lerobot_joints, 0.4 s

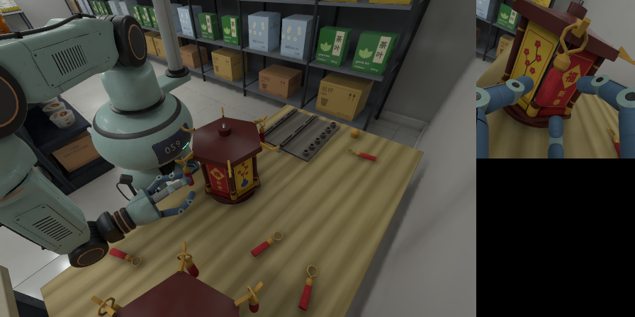R joints 58 75 106 47 91 -90, 249 -102 116, 26 97 0, 96 -26 -8, 54, tips 0 -35 146, 30 17 147, -30 18 147. Torso joints 318. Base. Camera 615 -297 562, -47 55 -69, 81 59 -8
{"j1.pos": 58.1, "j2.pos": 75.0, "j3.pos": 105.6, "j4.pos": 46.7, "j5.pos": 90.6, "j6.pos": -90.3, "grip.pos": 38, "thumb_x.pos": 0.0, "thumb_y.pos": -35.3, "thumb_z.pos": 146.3, "index_x.pos": 29.6, "index_y.pos": 17.1, "index_z.pos": 146.6, "middle_x.pos": -30.3, "middle_y.pos": 18.0, "middle_z.pos": 146.6, "t1.pos": 317.5, "forward.pos": 0.0, "left.pos": 0.0, "turn_left.pos": 0.0}

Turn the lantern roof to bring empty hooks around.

{"j1.pos": 51.6, "j2.pos": 62.9, "j3.pos": 106.4, "j4.pos": 40.2, "j5.pos": 85.6, "j6.pos": -89.4, "grip.pos": 38, "thumb_x.pos": 0.0, "thumb_y.pos": -35.7, "thumb_z.pos": 146.2, "index_x.pos": 29.3, "index_y.pos": 16.7, "index_z.pos": 146.6, "middle_x.pos": -30.4, "middle_y.pos": 17.9, "middle_z.pos": 146.5, "t1.pos": 317.6, "forward.pos": 0.0, "left.pos": 0.1, "turn_left.pos": 0.0}
